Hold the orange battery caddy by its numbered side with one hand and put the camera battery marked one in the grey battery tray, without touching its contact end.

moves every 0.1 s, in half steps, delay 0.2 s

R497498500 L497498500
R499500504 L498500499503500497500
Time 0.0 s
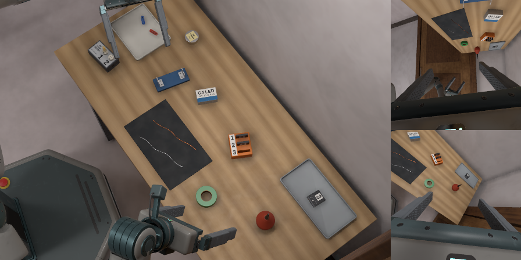C570 R507820309551581528582463456128e452809220 L466839425525541412594512532128e372847484

R502504510 L501500493507500495500
R510514522500498503500 L504504483515498489500
R520524535502494507500 L509508471524498484500
R529538552502492510500 L517514456535498477500
R539548568504490511500 L524520444546498471500
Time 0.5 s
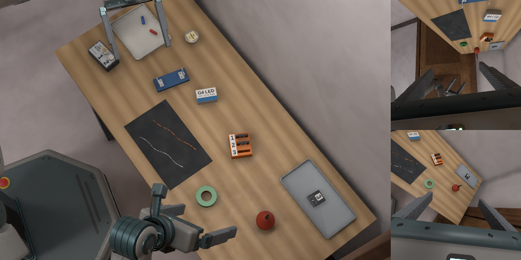C570 R509822311551581529583464456128e455811222 L466840423527544414594507533128e372847484

R543558579504490514500 L532524435554500465500
R545562586504488514500 L536526431561502463500
R545564589504486514500 L539528430565506461500
R542564589505486512460 L543530431568508464462e579496463
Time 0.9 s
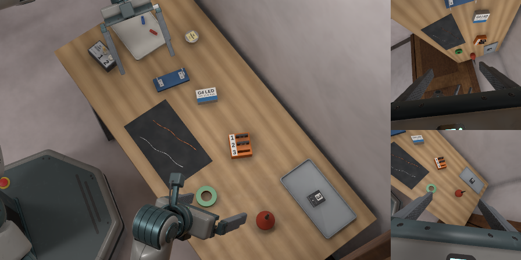C570 R515830321543584533587471460128e462819234 L471844414536559428593483532128e377847482

R539564589507486514460 L547530433568512466500e590494453
R538564588507486514460 L552532434569516469500
R534564587507484514460 L555534436570520471500
R532564585508484512465 L558538439570522473500
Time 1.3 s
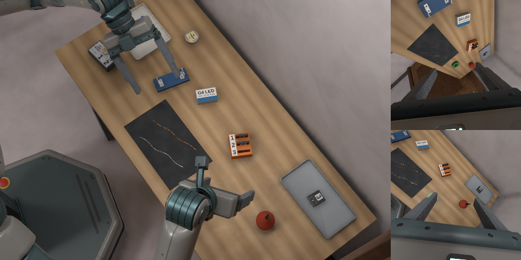C570 R523841336533587538592480467088e468827247 L478849403546574451588455516090e391846475

R528564584508482512500 L561540441572524475500
R525562582509482511500 L562542443571528479500
R522560579509482511500e514532573 L565544445571532482500
R519558577509482511500e511530573 L567544449571534485500
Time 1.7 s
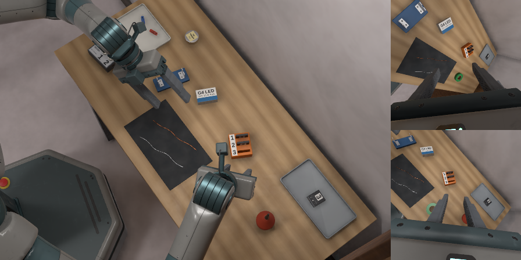C570 R529852349522587544596488475043e471832259 L488856392554581476580442484090e407842465

R516556574511480509500 L569546454569538488500
R513554571511480509500 L569546456569540490500e591428446
R506554566510480506500 L569548462566544494500e584424451
R505552562512478505500 L568548466565548495500e577422453
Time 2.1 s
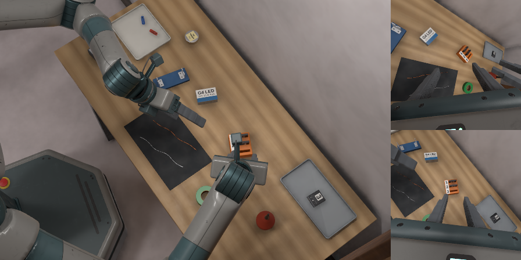C570 R532862362511586550599496486043e473836270 L499864384558581497568449447090e422834455

R501548557512478505500 L563548472559550495500e569418459
R500544552513478503500 L558546479555552497500e558426466
R496538544513480503500 L549540486547552498500
R496532536513482500500 L536536492541548498500
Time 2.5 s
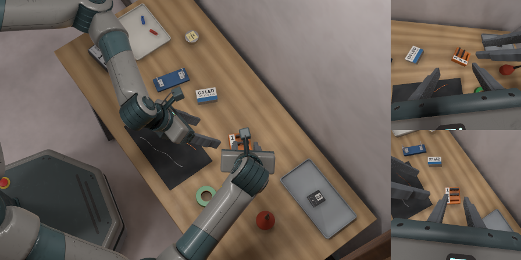C570 R534871372501583556600500498043e474839278 L511872378563577510548472417090e434821447

R496524526511486499500 L527528497533542499500
R494518519510488498500 L517520496525536498500
R497512513507490498500 L510514498517528499500
R496508507 L504508501511520499500
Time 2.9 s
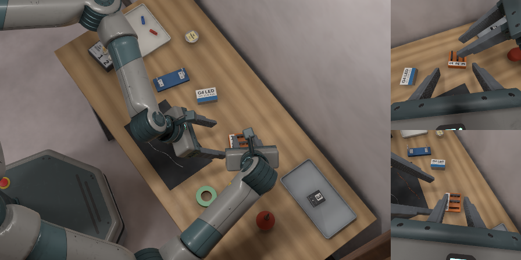C570 R533876377494578562600501508043e473841282 L517878376566574511524493403090e438815445

R498504506 L502504501
R497500503500498500500
L497500500501502498500
hold
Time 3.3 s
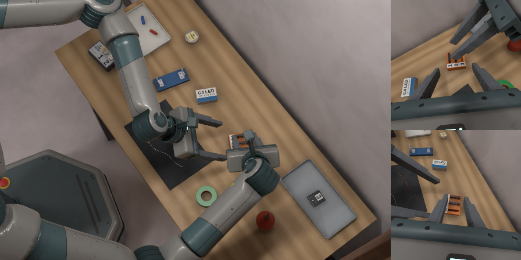C570 R533878379492577563599500512043e473841283 L519880376568573509513500401090e438814446

hold
R496498502
hold
hold
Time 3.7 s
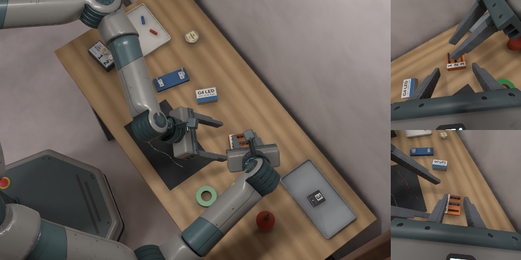C570 R533878379492577563599500513043e474841283 L519880376568572509512500401090e438814446

R496496502 L496496502
R493496502
L496494502
hold
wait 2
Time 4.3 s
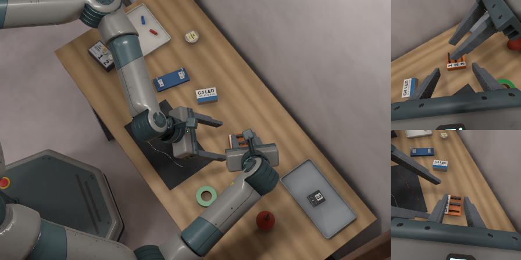C570 R533878379492577563599500513043e473841283 L518880376568572509512500401090e438814446

R500500500 L506512502
R502504501 L513528503
R502506501 L521548503499500502500
R500508503 L527556502
R499508504 L527556505
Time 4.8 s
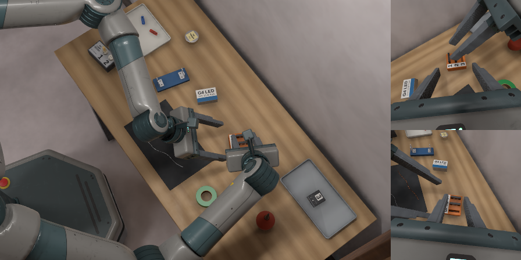C570 R533878379492577563599500513043e473841283 L520882376568573509512500401090e438815445

R498508506 L523548504
R498504506 L516536503
R498502506 L511522502
R497500503501500498500
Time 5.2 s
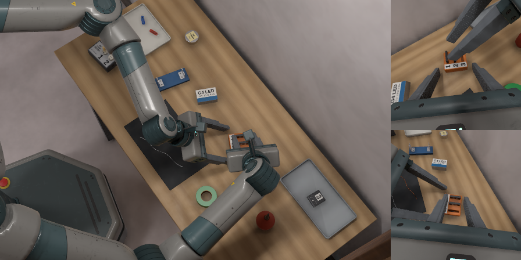C570 R533880379492577563599500513043e473841284 L525891377568573509512500401090e437819441

hold
hold
L496498502500500500470
hold
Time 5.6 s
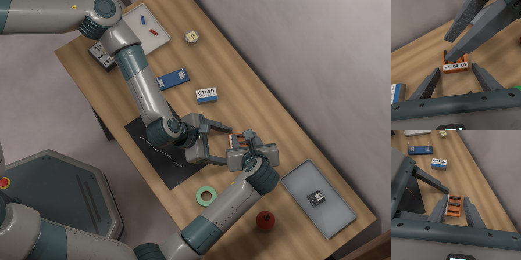C570 R533881380492577564599500513043e473842284 L526894377568573508512500401090e437820441

hold
hold
hold
hold
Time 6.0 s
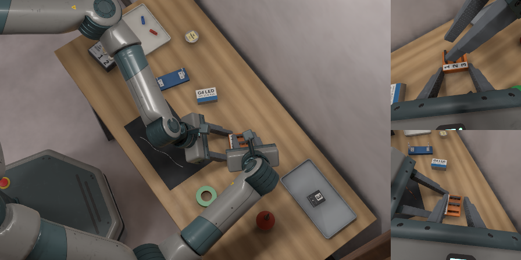C570 R533881380492577564599500513043e473842284 L526894377568573508512500401067e437820441

R496506507
R494516513
R492526522
R492530525497502500500
R493528523
R494524519
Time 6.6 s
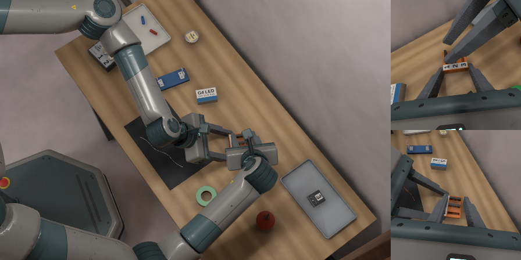C570 R533884382492577564599500513043e472843286 L526894377568573508512500401067e437820441

R495516515500500500500
hold
hold
hold
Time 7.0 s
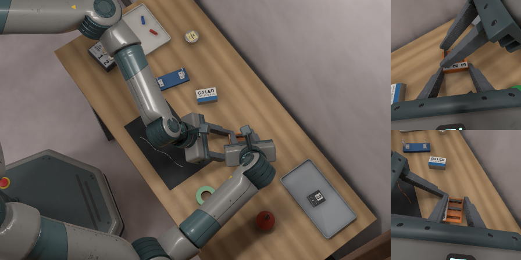C570 R532888385492577563599500512043e472844288 L526894377568573508512500401067e437819441

R499498502500500500485
hold
hold
R497498500
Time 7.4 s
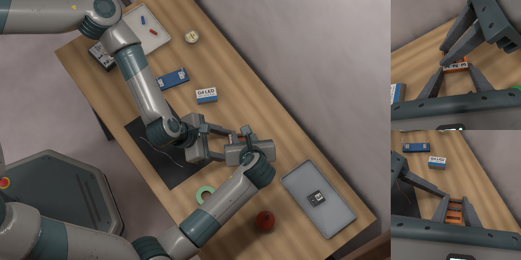C570 R532888385492577563599501512034e472844289 L526894377568573508512500401067e437819441

hold
R497494500
R497488500
R497476500
R497464500
R497454500
R497450500
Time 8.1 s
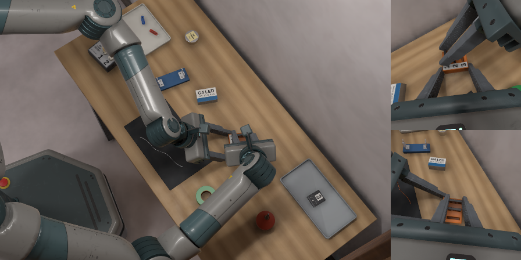C570 R532886385492577563599500512034e473843288 L526894377568573508512500401067e437820441

R497452503
R497462503e508490507
R496474502e503496508
hold
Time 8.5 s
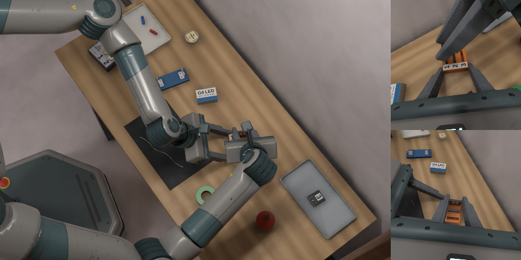C570 R533879385492577563599500512034e474841287 L526894377568573508512500401067e437819441

hold
hold
hold
R502486494497498497500
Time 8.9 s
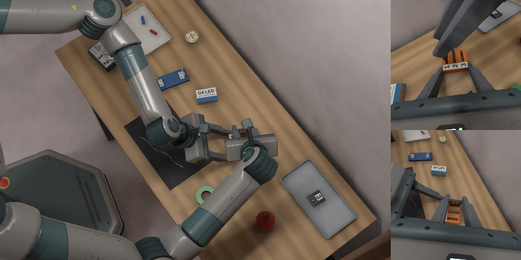C570 R532877385492577563599500512034e474841288 L526894377568573508512500401067e437819441

R510474485488496495500
R526466472472490489500
R543466463455484482500
R563478454439478476500
R581488446431474473500
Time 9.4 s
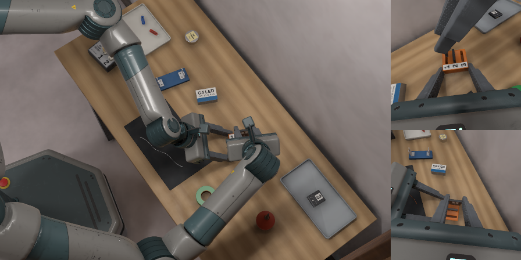C570 R535873382493582557599498515034e479834289 L526894377568573508512500401067e437819441

R593502440428472470500
R599510437430470468500
R600520436431468467500
R599526434432466465500
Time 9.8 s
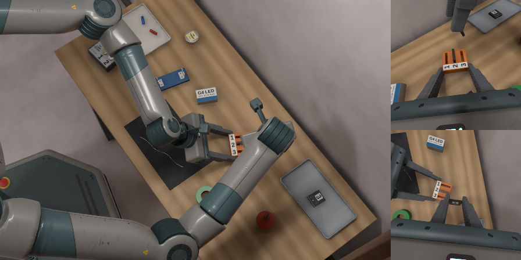C570 R548873374500597522595493531034e489818301 L526894377568573508512500401067e437819441

R593534435432466465500
R586542437432464465500
R574550445438466468500
R560558454444470470500
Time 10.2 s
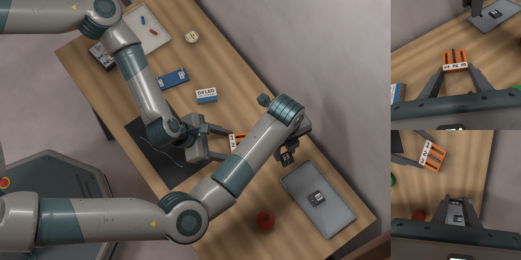C570 R564878363516598486586493551034e492810314 L526894377568573508512500401067e437819441

R543562466459478478500
R525562477472484484500
R512552486485490490500
R502540494e486508538
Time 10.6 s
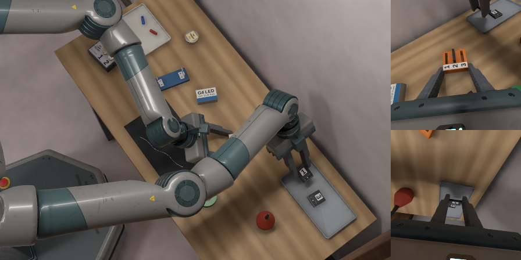C570 R574887356533587462576499565034e489812325 L526894377568573508512500401067e437819441

R498524499e491498529
R497512500e493494526
Re496496520
R494500500
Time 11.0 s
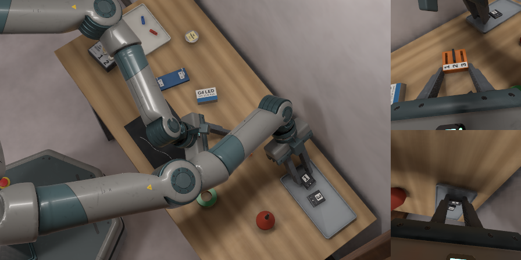C570 R576894354537583459574500567034e488813329 L526894377568573508512500401067e437819441

hold
hold
hold
hold
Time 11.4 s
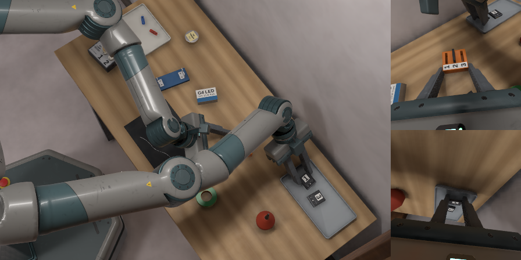C570 R576894355537583459574500568034e488812329 L526894377568573508512500401067e437819441

hold
R494496498
R493496496
hold
R494496498
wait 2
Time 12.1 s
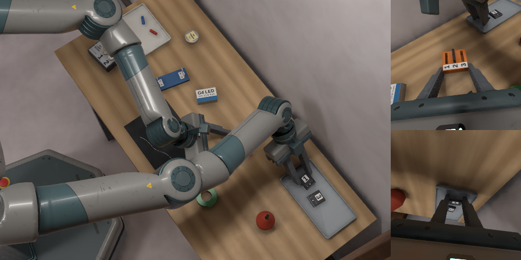C570 R575894354537584460574500568034e488813328 L526894377568573508512500401067e437819441

R494496500500500500512
hold
hold
hold
R496494499
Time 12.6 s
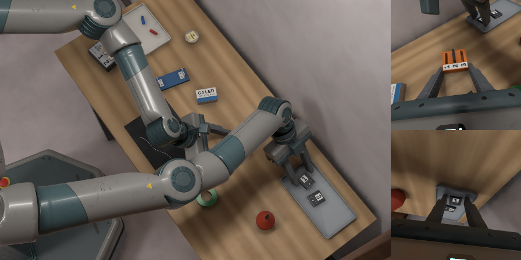C570 R575894354537584459574500567046e488813328 L526894377568573508512500401067e437819441

R494488500
R493484502 L497498500500500500523
R490480505
R489476507
R489468507
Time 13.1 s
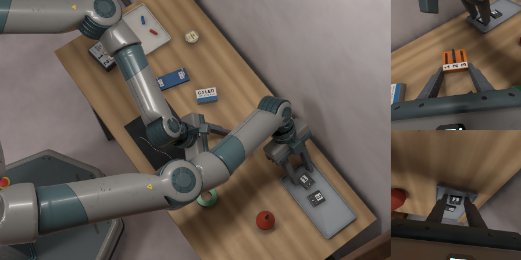C570 R575893355537584460574500568046e489812327 L526894377568573508512500401081e437819441

R489454507 L493486499
R489436507 L481464497
R489422507 L466434497
R489412507 L451406495e503466537
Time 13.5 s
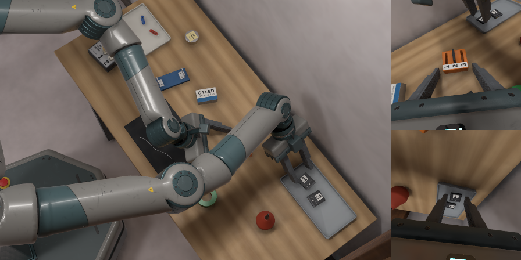C570 R574888356537584460574500568046e491810323 L525893377568573508512500401090e437819441

R489412507500500500518 L446394493
R490424505 L447398494
R492442506 L459420496
L474450499
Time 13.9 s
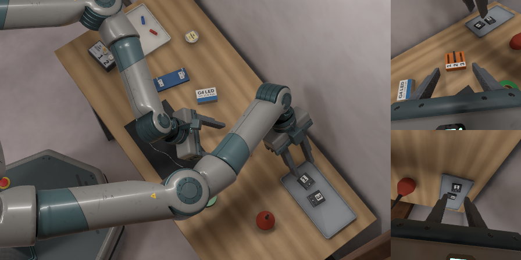C570 R573875357537584460574500568062e494804319 L518879376568573508512500401090e438813447

hold
R497494500
hold
hold
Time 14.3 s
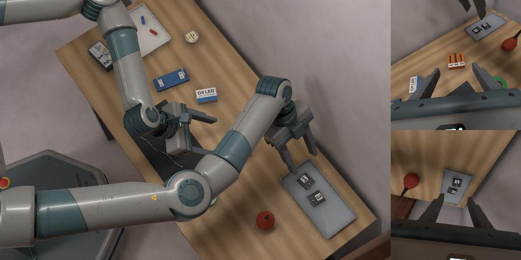C570 R572870357537584460574500568064e494802318 L514871376568573508512500401090e439810449

hold
hold
L497498500
hold
hold
R499498502
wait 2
R497496500
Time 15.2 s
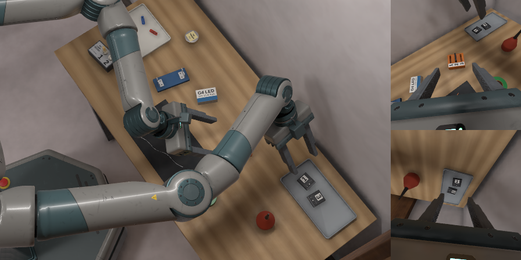C570 R573870358537584460574500568064e494802319 L514871376568573508512500401090e439810449

hold
hold
hold
hold
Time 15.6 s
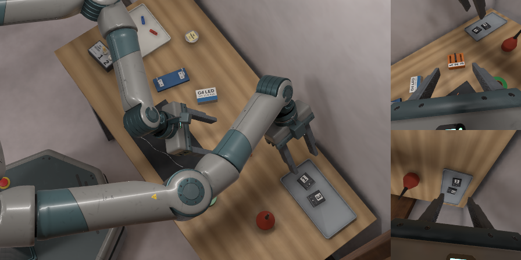C570 R573870358537584460574500568064e494802319 L514871376568573508512500401090e439810449

hold
hold
hold
hold
